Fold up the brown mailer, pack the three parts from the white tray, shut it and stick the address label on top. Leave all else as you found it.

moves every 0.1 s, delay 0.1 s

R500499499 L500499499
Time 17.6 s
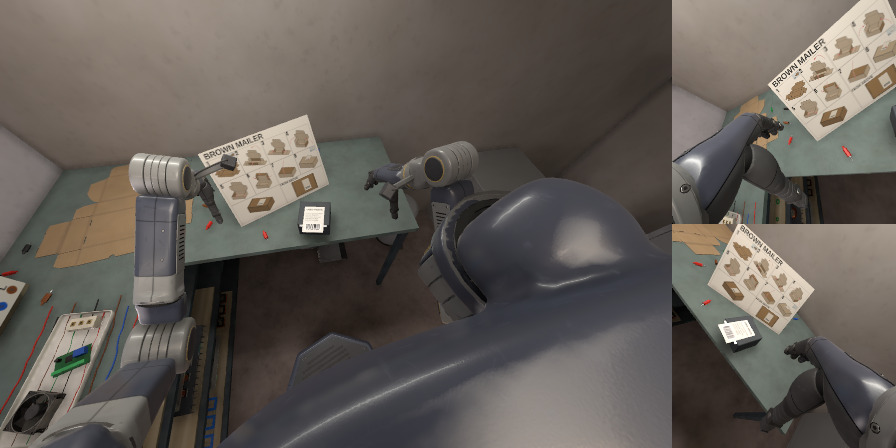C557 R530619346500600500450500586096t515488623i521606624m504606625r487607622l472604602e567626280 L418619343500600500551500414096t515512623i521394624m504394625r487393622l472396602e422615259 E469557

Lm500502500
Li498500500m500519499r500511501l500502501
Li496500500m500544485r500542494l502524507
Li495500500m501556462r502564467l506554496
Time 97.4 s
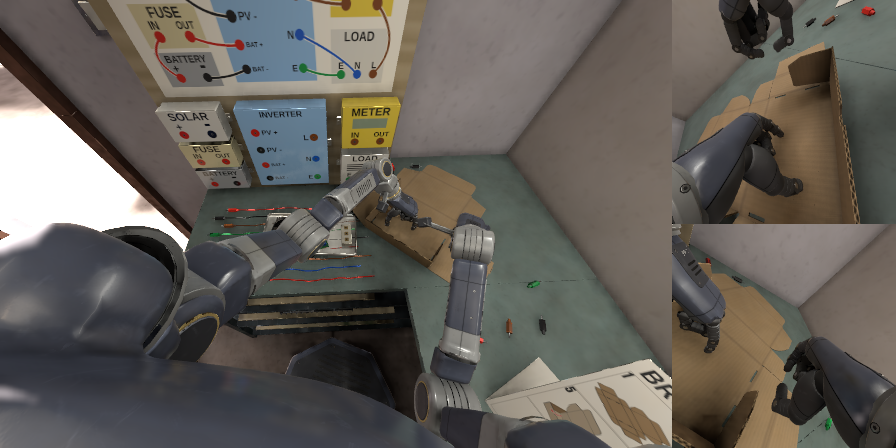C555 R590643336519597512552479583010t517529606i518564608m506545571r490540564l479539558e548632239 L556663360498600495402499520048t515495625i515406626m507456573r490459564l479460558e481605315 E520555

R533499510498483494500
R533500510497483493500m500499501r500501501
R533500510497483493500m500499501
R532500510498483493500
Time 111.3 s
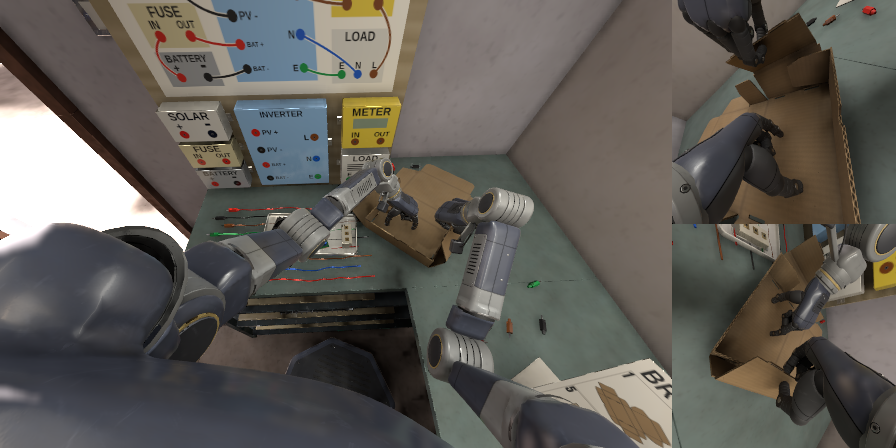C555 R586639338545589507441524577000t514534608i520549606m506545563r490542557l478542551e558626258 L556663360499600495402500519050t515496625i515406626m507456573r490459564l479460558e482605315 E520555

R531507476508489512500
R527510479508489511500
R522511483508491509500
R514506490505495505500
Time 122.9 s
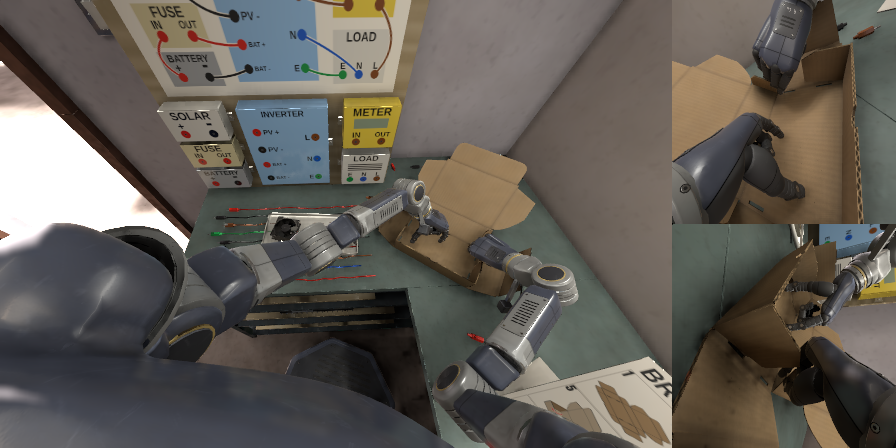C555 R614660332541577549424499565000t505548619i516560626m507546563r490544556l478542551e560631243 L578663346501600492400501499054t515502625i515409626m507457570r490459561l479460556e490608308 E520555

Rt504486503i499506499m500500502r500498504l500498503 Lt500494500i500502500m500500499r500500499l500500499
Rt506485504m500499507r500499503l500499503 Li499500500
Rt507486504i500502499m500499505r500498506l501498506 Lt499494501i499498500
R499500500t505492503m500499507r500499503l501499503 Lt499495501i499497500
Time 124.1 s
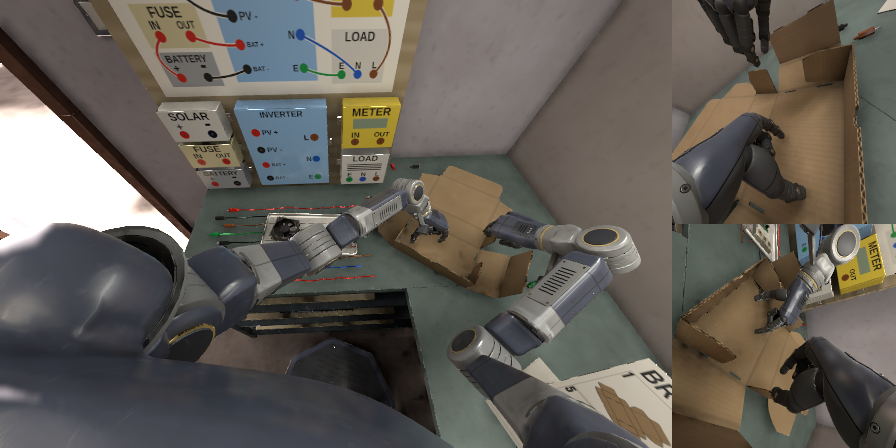C555 R614637332527591531424500565012t515528624i515566625m506543574r490540566l478540559e570623260 L577663345501600492400501500055t516504624i516410626m507457572r490459564l479460558e488608308 E520555

R501527503491500508500 Lr500501501
R501531501
R501525500498501501500 Ll500501501
R500519500t501506499i501494499r500500499l500500499
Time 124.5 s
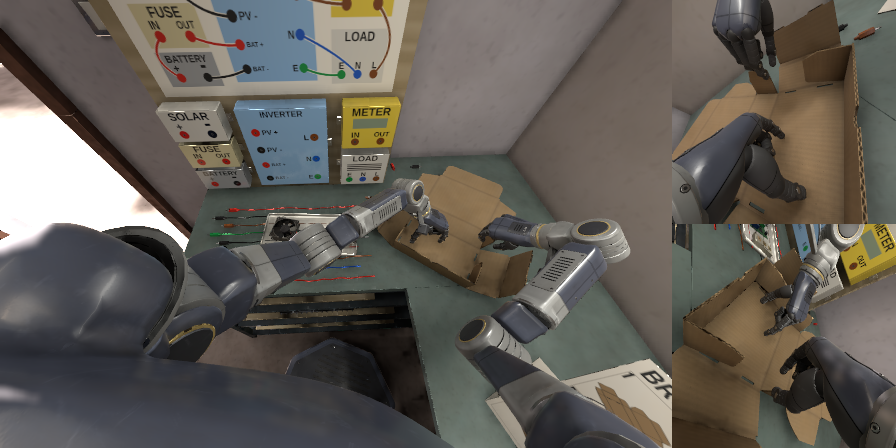C555 R614647332520595524424500565012t515528624i515566625m506543574r490540566l479539560e572621261 L577663345502600492400502500055t516504624i516410627m507457572r490460565l479460558e488609308 E520555

R500514500t500502500i500497500r500499500l500501500
R500508500t501508498i501492498m500500499r500500499l500500499
Rt499499500i499501500m500500501r500500501l500500501 Lm500500501
hold
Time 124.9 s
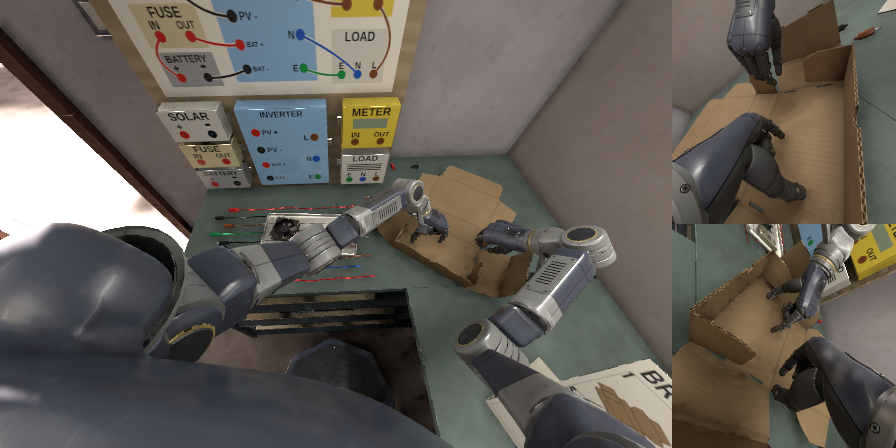C555 R614652332520595523425500566004t516533623i516560625m506543574r490540566l479539559e571623260 L577663345501600492400501499055t516504624i516410627m507457572r490460565l478461559e488609308 E520555

Rt499499501i499500501m500500501
Rt500502501i500497501
hold
Rt500504500i501495500
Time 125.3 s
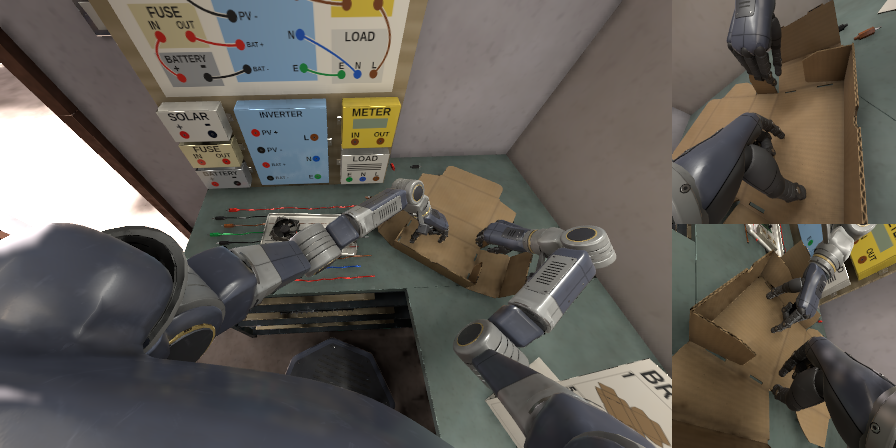C555 R614652332520595523425500566004t515532624i515560626m506543575r490540566l479539560e571623259 L577663345501600492400501499055t516504624i516410627m507457573r490460565l478461559e488609308 E520555

Rt500505500i501494500
Rt500505500i501494500
Rt500504500i501494500
Rt500504500
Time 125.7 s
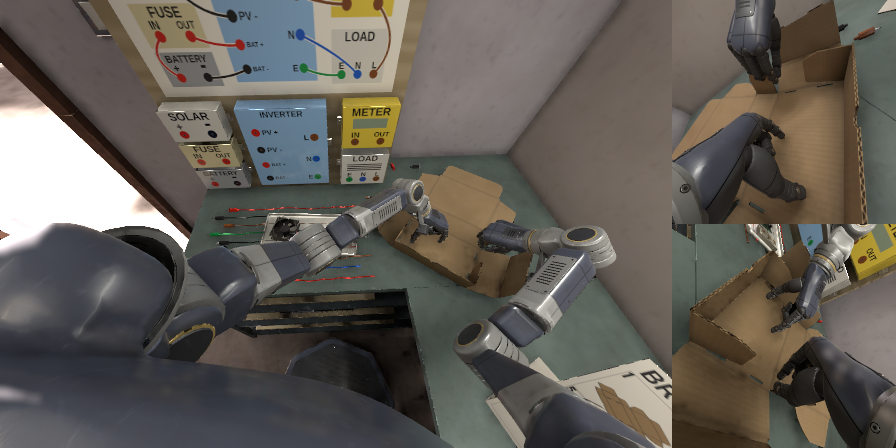C555 R614652332520595523425500566000t515538624i516554626m506543575r490540566l479539560e571623259 L577663345501600492400501499055t516504624i516410627m507457573r490460565l478461559e488609308 E520555

R500501500t500504500
R499505499502500499500t500502500
R499508498503500498500t501511496i502488495m500500498r500500498l500500499
R498508496503501497500t502524489i504474488m500500497r500500497l501500497
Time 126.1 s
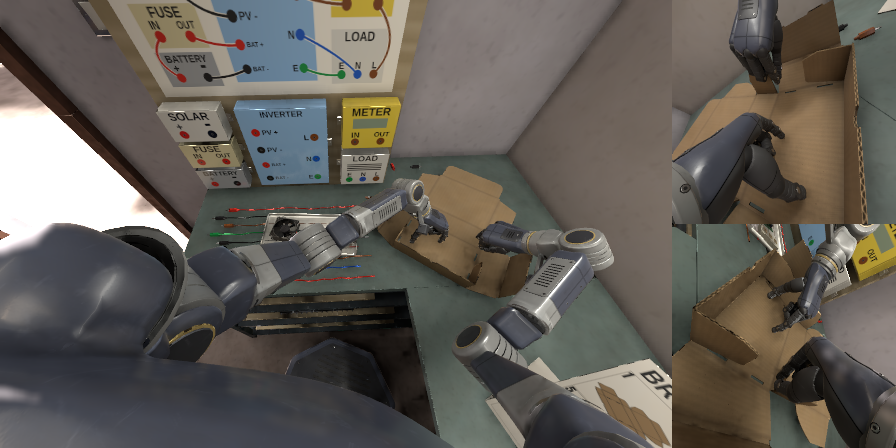C555 R614653332521595525425500566000t515540625i517553626m506543575r490540566l479539560e570623259 L577663345502600492400501500055t516504624i516410627m507457573r490460565l478461559e488609308 E520555

R497506496504502496500t503528487i505471485m500500497
R496506495505502496500t502518492i503480491m500500497r500500497l501501497
R496506495506502495500t502509496i501490496m500500497r500500497l501501497
R497507495505502495500t502501499i501498499m500500497r500500497
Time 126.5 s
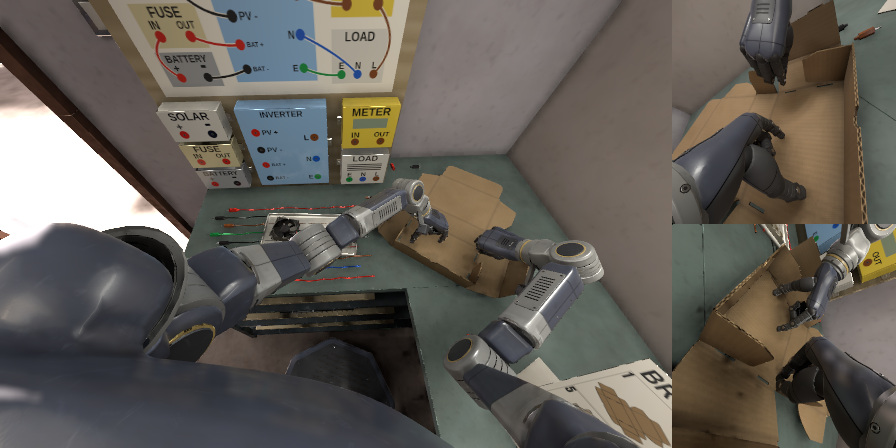C555 R613656330528591530427500568000t513542624i517550625m506544571r490540563l479540557e566627253 L577663345501600492400501500055t516504624i516410627m507457573r490460565l478461559e488609308 E520555

R497507495505502495500m500500497r500500497l500500498
R497507495505502495500t501502499i501498499m500500497r500501498l500500498
R497508495505502495500
R498508496505502496500l500501500
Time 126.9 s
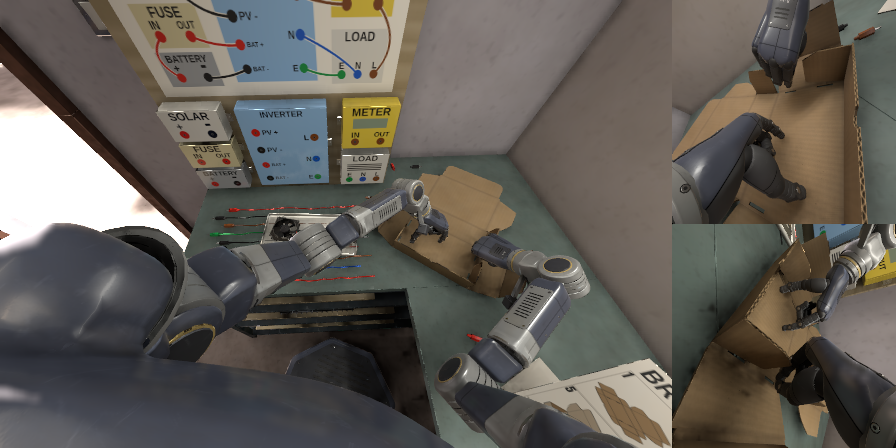C555 R612659328536586536429500570000t514540624i518551625m506544567r490540560l479540554e561630246 L577663345501600492400501499055t516504624i516410627m507457573r490460565l478461559e488609308 E520555

R498507496505502496500m500500501r499501500l500500501
R498506497504502496500r499501501
R499506497503502496500
R499504498503501497500
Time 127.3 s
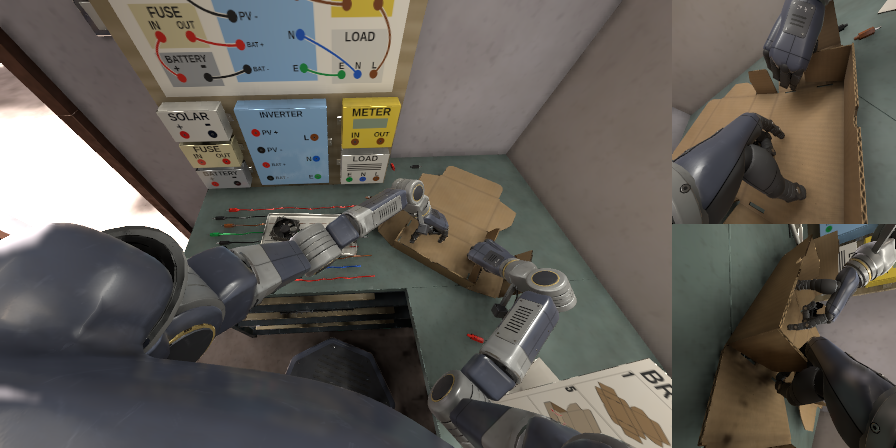C555 R611661326543581540431500573000t514540624i518551625m506544568r490541560l479540555e557632239 L577663345501600492400501499055t516504624i516410627m507457573r490460565l478461559e488608308 E520555

R499503499
R500503500501500499500
hold
hold
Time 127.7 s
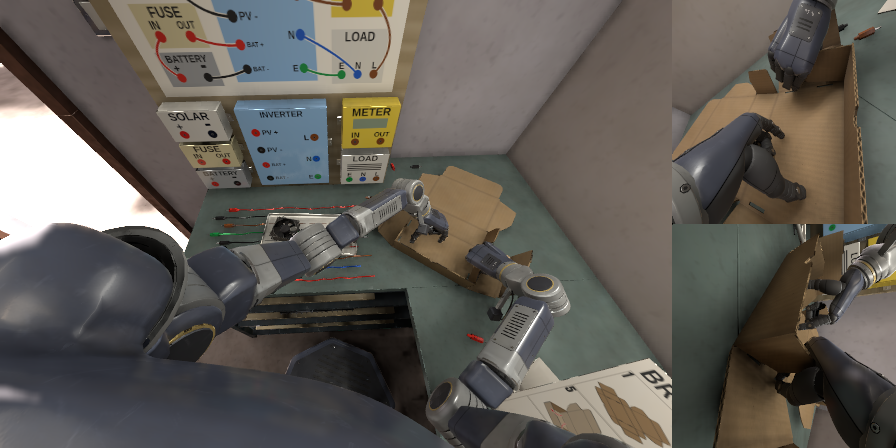C555 R611662326545579542432500573000t514540624i518551625m506544568r490542560l478540555e555633236 L577663345501600492400501500055t516504624i516410627m507457573r490460565l478461559e488608308 E520555

Rt501502499
R500500500
Rt501498500i500502501m500500502r500499501l500500501
Rt501492500i499510501m500500505r500500502l501499502
Rt500487501i498515501m500500506r500501503l501498503
Ri498514500r500501503l501499503
Rt501489501i499508499r500500502l500500502
Rt502492501i499503499
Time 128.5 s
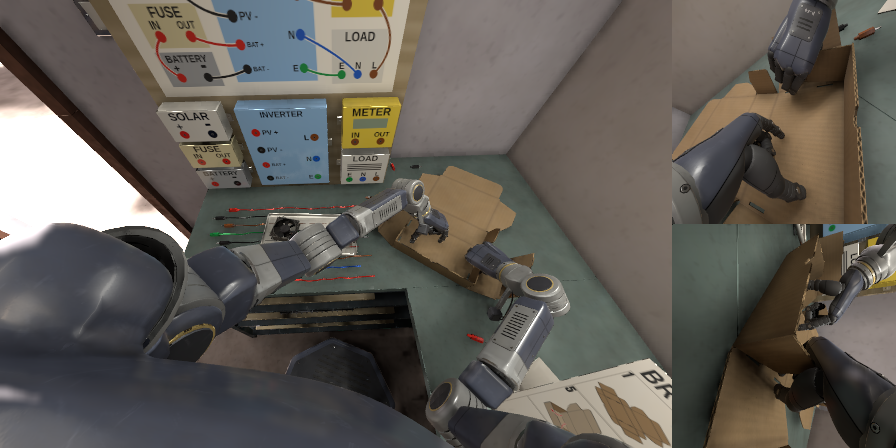C555 R611662326545579542432500573007t514532623i516564626m506543573r490542563l479538558e555633235 L577663345501600492400501500055t516503624i516410627m507457573r490460565l478461559e488608308 E520555

Ri499501500r500499501l500500501
R501498500
R501480500498500502500t502497501r500499501
R501461501496499504500t502498501r500499501
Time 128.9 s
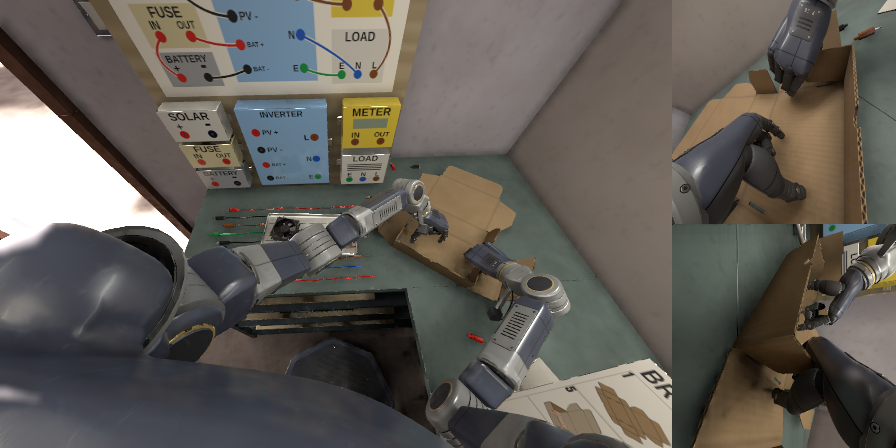C555 R611662326545579542432500573015t515526624i515567626m506544574r490541565l479539559e555633236 L577663345501600492400501500055t516503624i516410627m507457573r490460565l478461559e488608308 E520555

R503453504494498506500t500502500
R507455508493497507500t499504500
R516469519491496508500
R525486528489496510500e535470553
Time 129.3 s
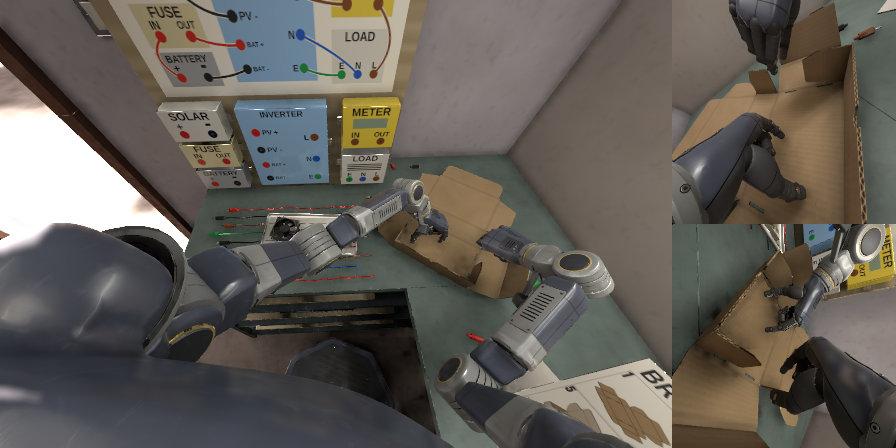C555 R612643327537585537430500571015t516526625i515567626m506544574r490540566l479539559e562629248 L577663345501600492400501500055t516503624i516410627m507457573r490460565l478461559e488608308 E520555

R527501529489496510500
R522512524490496509500
R512518513494497505500
R504521504i500499500 Li499496499m500500499
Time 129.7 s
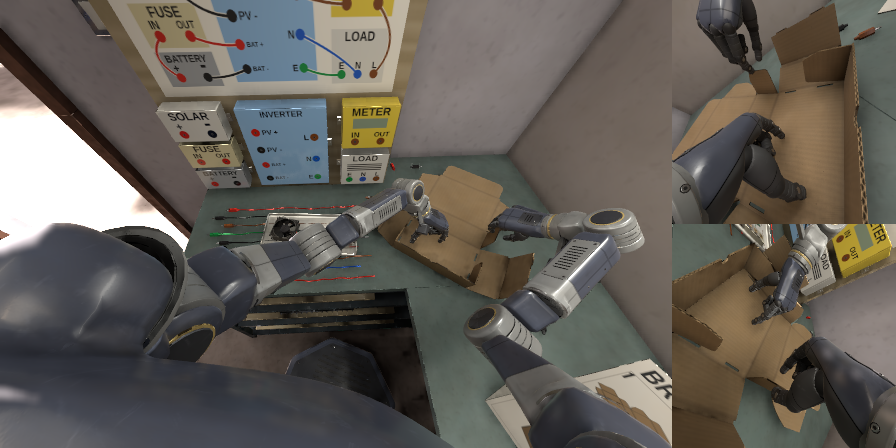C555 R622642338522595524425500566012t515528625i515567626m506544574r490540566l479539559e577616267 L577663345502600492400502500055t516504624i516410627m507457573r490460565l478461559e488609308 E520555

R500520500t501505499i501494499
R499515499t500502500i500498500 Lr500500499l501499499
R500508500t500505499i500494499
Rt500499500i500501500
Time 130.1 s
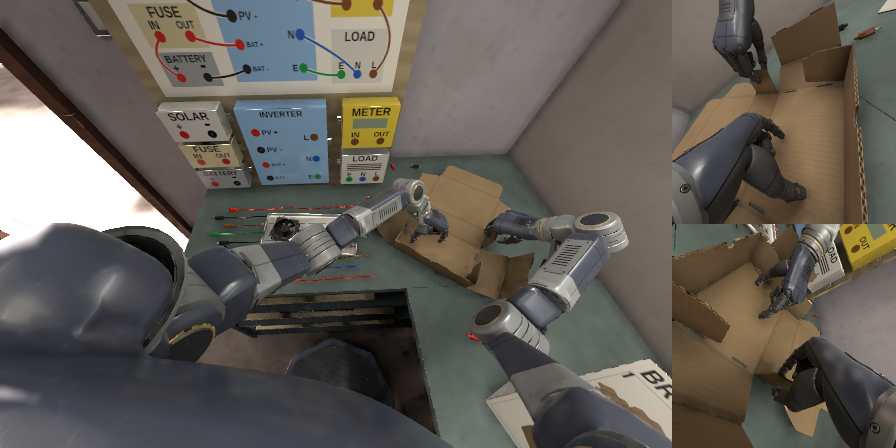C555 R623650339521595523424501565008t515531624i516563626m506544574r490540566l479539559e578616266 L577663345501600492400501499055t516504624i516410626m507457572r490460565l479461558e488609308 E520555

Rt500499500i500501500
Rt500502500i500497500 Li499495499l500500501
Rt500504500i500496500 Lr500500501
Ri500496500
Rt500504500i501496500
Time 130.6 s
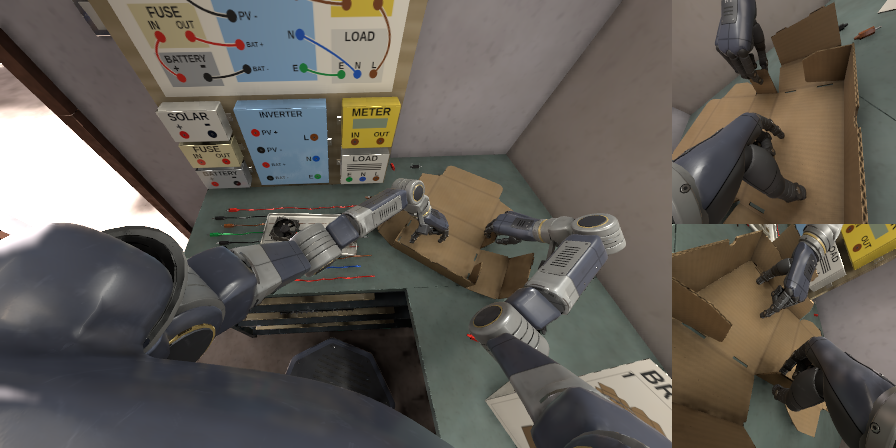C555 R623651339521595523424500565004t515533624i516560626m506544574r490540566l479539559e578616266 L577663345501600492400501499055t516504624i516410626m507457572r490460564l479460558e488608308 E520555

Rt500503500i501496500 Lm500500501
Rt500503500
Rt500503500i500496500
Rt500504500i500496500
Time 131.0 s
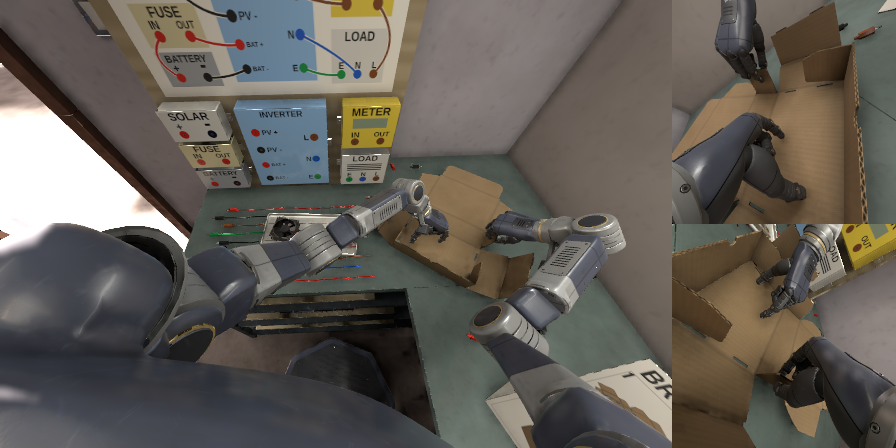C555 R623651339521595523424500565000t515537624i517556626m506544574r490540566l479539559e578616266 L577663345501600492400501499055t516504624i516410626m507457573r490460565l479460559e488608308 E520555

Ri500495500
Rt499500500i500498500
Rt501514494i503484493m500500499r500500499l500501499
Rt504528486i506471484m500500497r500500497l501501498
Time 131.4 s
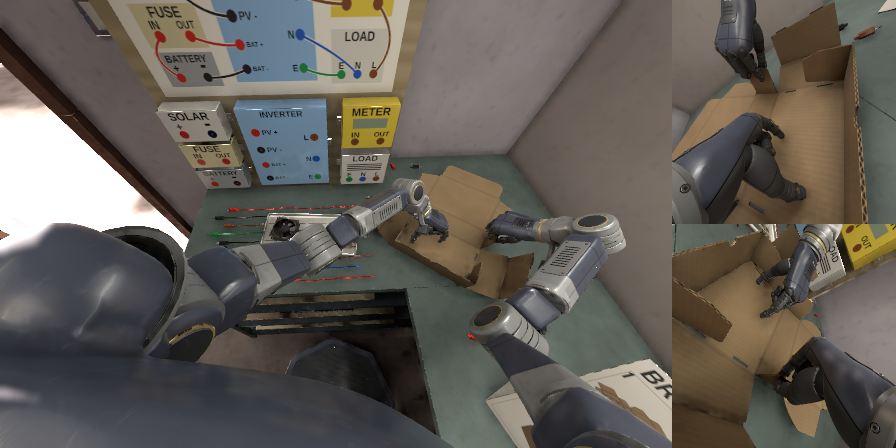C555 R623651339521595523424500565000t515538625i516554626m506544574r490540566l479539559e578616266 L577663345501600492400501499055t516504624i516410626m507457573r490460565l479460559e488608308 E520555

R499501500t506538478i508463475l501501497
R498502498501501499500i507465477m500500497r500500497
R496503495503501498500m500500497r500500497l501500498
R493504492504501497500m500500497l500500498
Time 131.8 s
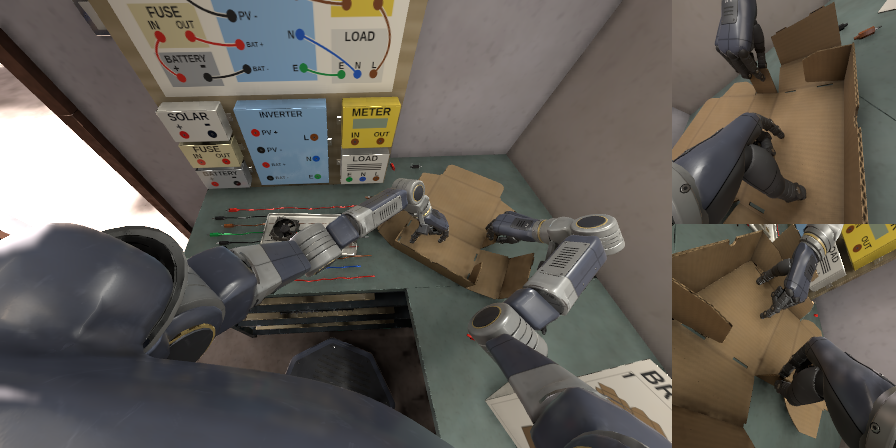C555 R623651339521595524425500566000t515540623i517551625m506544571r490540563l479540557e577617265 L577663345501600492400501500055t516504624i516410626m507457573r490460565l479460559e488608308 E520555

R491505489504502496500i508465477m500500497r500500497l500500498
R490506487504502496500 Lt499498500
R489508487504502496500m500500497r500501497l500501498
R488510487503502496500
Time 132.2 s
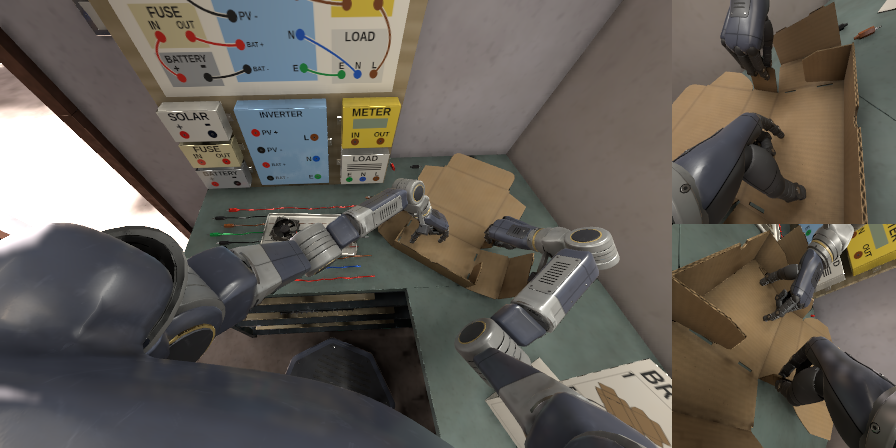C555 R620651335528591531426499568000t514540623i517552625m506544568r490540560l479540554e571623259 L577663345501600492400501499055t516504624i516409626m507457573r490460565l479460559e488608308 E520555

R489512486503502496500
R489514487504502496500t507535480m500500497r500501498l500501498
R490516488504502496500
R491519489503502496500
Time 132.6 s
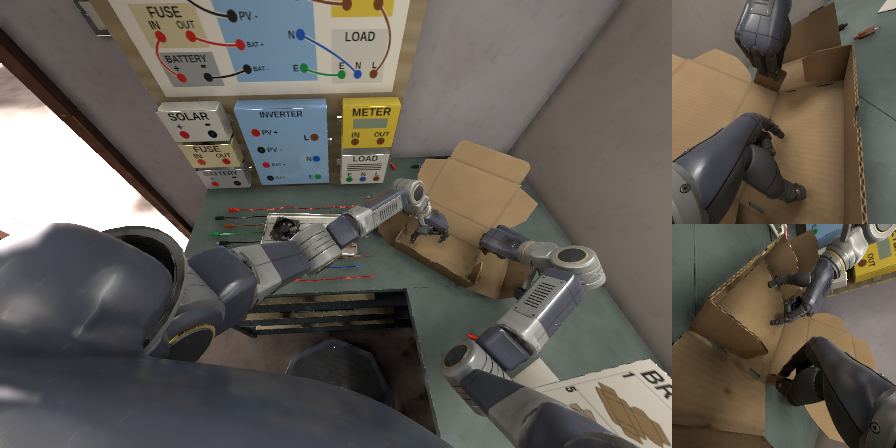C555 R616653331536586537429499570000t513541623i517552625m506544565r490541558l478541552e563629249 L577663345501600492400501500056t516504624i516409626m507457573r490460565l479460559e488608308 E520555

R492520490502502496500t509535480m500501499r499501499
R493519493502501497500
R495518495501501497500
R496518495500501498500
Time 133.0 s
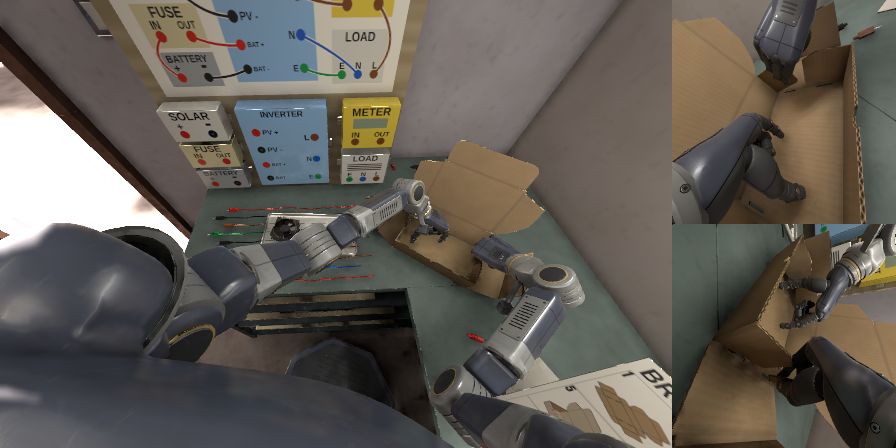C555 R613657328543580542431499572000t512541623i517551625m506545562r490542556l478542551e558632240 L577663346501600492400501499055t515503624i516409626m507457573r490460565l479460559e489608308 E520555

R497517496
R498515498498500501500t513535480r500501500
hold
hold
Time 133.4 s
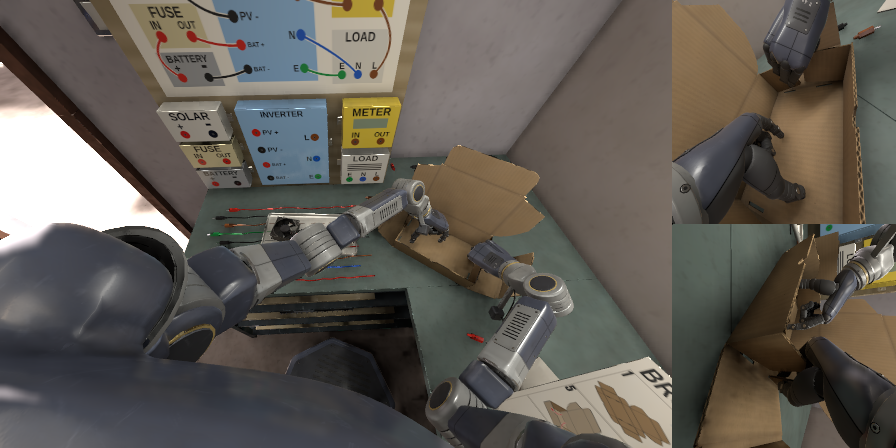C555 R612660327546577544432499573000t510541623i517551625m507545561r490542556l478542551e555633236 L577663346501600492400501499055t515503624i515409626m507457573r490460565l479460559e489608308 E520555

hold
Rt515536480i508466478 L497500499
L497484499
Rt510535481i508465477 L500464500
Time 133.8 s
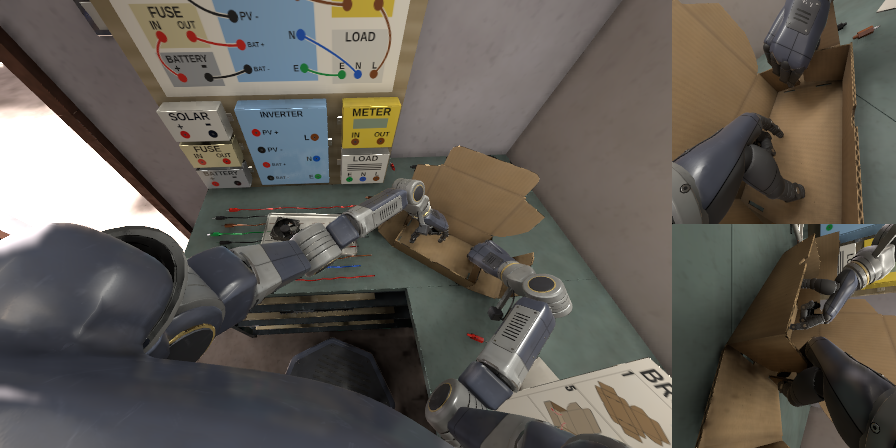C555 R612659326547577544432499573000t510541623i517551625m507545560r490543556l478542551e555633235 L576662345500600491400500500056t515502624i515406625m507457573r490460565l479460559e487609308 E520555

L500453500t500501500i500499500m500500501r500500501l500501501
L498451501
L496454501501502500500t500495500i500505500
L488469501504508500500t500491497i500513489
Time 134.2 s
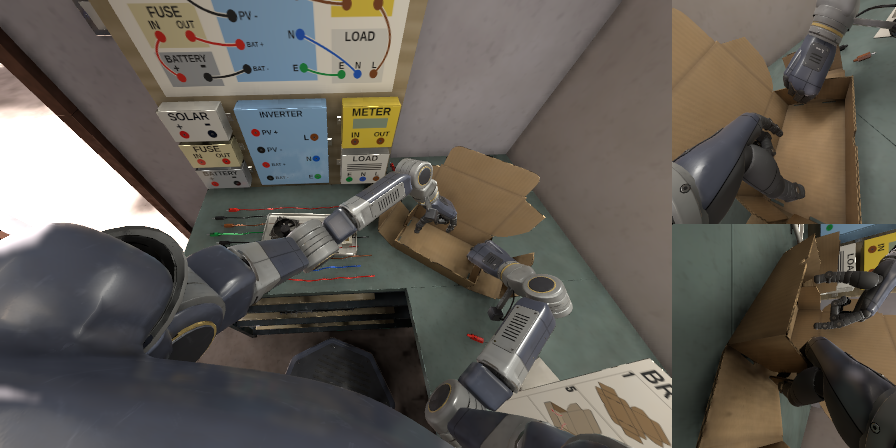C555 R611660326546577544432499573000t509541623i517551625m507545560r490543556l478542551e555633235 L576644345500600492400500499057t515502624i515404625m507457574r490460566l479461559e487607310 E520555

L479484502506513501500t500488490i500513488
L475495501507515501500t501487483i501512484
L474498502508515500500t501491485i502509490
L474500502508515500500t501489491i502510495
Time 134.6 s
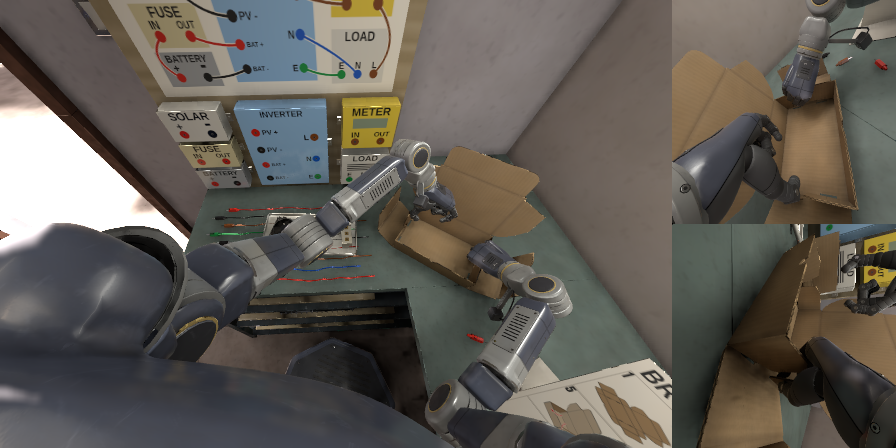C555 R611660326546577544432499573000t509541623i517551625m507545560r490543556l478542551e555633235 L568635346499600501401499516036t516489616i515420613m507457574r490460566l479461560e483607313 E520555

L475502502507515500500t501489497i501509499
L477507502507515501500t501489499i500505500
L480513502506513501500t500498500i500505500
L488519501503507500500t500501500
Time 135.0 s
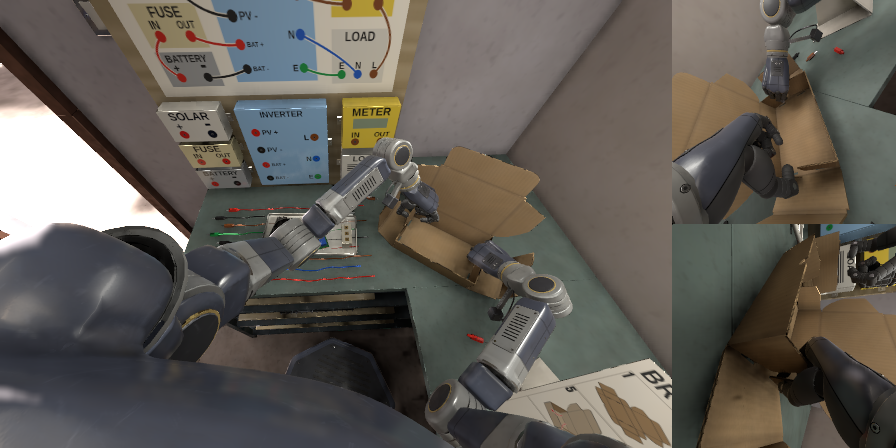C555 R611660326546577544432499573000t509541623i517551625m507545560r490543556l478542551e555633235 L556636347501599513408496538018t517476607i517431608m506457574r490460566l479461560e476611312 E520555

L496523501t500502500
L501523502t500497500
L504522503t500499499
L504521504t500497499i500503499m500500499r500500499l500500499
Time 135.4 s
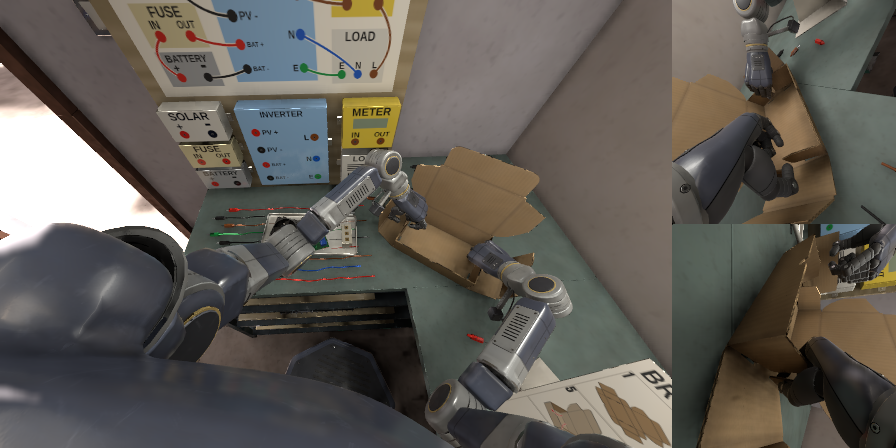C555 R611660326546577544432499574000t509541623i517551625m507545560r490543556l478542551e555633235 L553646348502599515410495544015t517475607i517434608m507457574r490460566l479461560e473614310 E520555

L503517504i500500499m499500500r499500500l500499500
L502510502i500502499
Li500498500m500500501r500500501l500500501
hold
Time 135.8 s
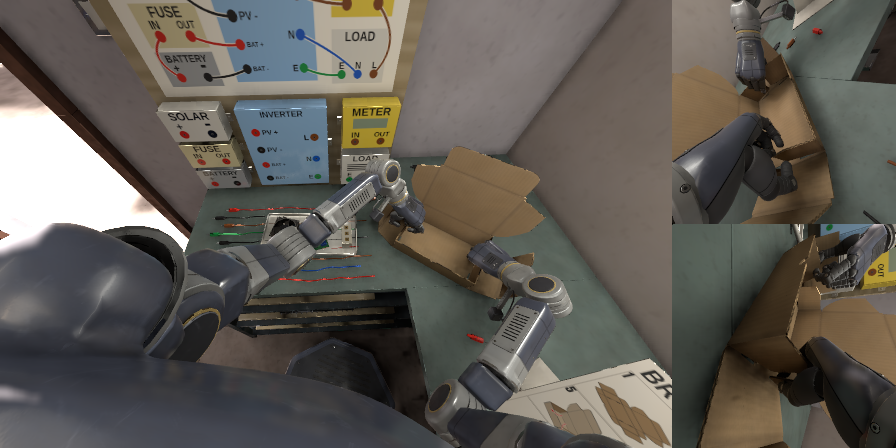C555 R611660326546577544432499573000t509541623i517551625m507545560r490543556l478542551e555633235 L555652349502599515410495544012t517473606i518435607m506457574r490460566l478461559e474614309 E520555

L500500500t500497501i500503501
Lt500496501
Lt501496500i501505500
Lt501496500i501505500
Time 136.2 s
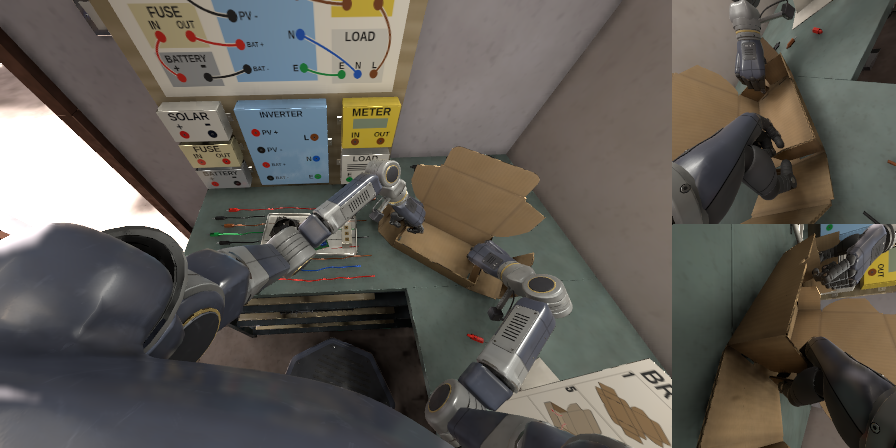C555 R611660326546577544432499574000t509541623i517551625m507545560r490543556l478542551e555633235 L555652349502599515410495544009t517470607i518437608m506457574r490460566l478461560e474614309 E520555

Li501505500
Lt500498500i500505500
Lt500498500i500505500
Lt500497500i501505500
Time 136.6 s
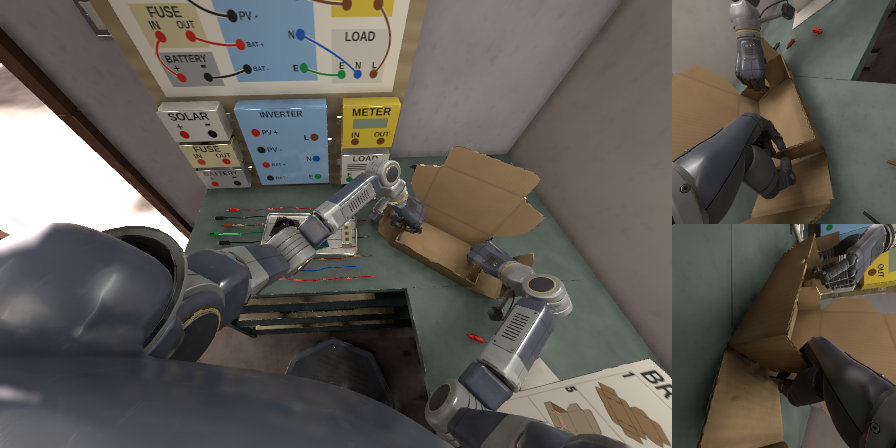C555 R611660326546577544432499574000t509541623i517551625m507545560r490543556l478542551e555633235 L555652349502599515410495544002t518467607i518442608m506457574r490460566l478461560e474614309 E520555

Lt500497500i501505500
Lt500496500i501505500
hold
Lt500501499i500501499
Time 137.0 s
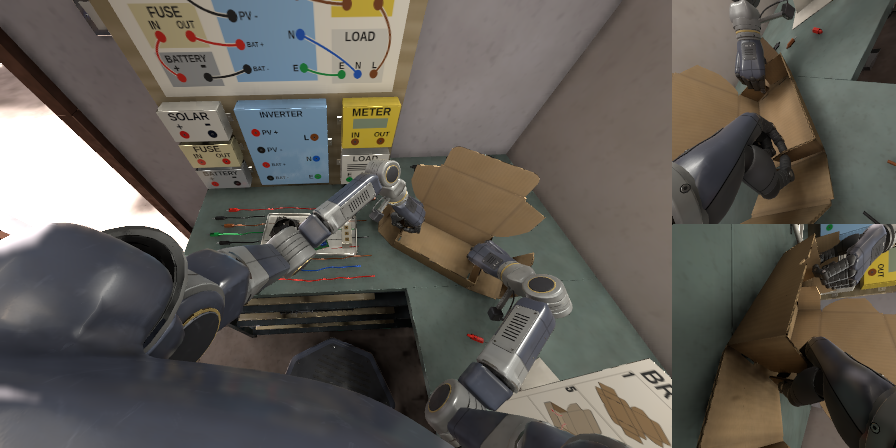C555 R611660326546577544432499574000t509541623i517551625m507545560r490543556l478542551e555633235 L555652349502599515410495544000t518464607i519448609m506457574r490460566l478461560e474614309 E520555

Lt501493495i501508494m500500498r500500498l501500498
Lt502485490i503515489m500500497r500500497
L501501501t503479486i504519485l501500497
L502505502m500500497r500500497l501500497
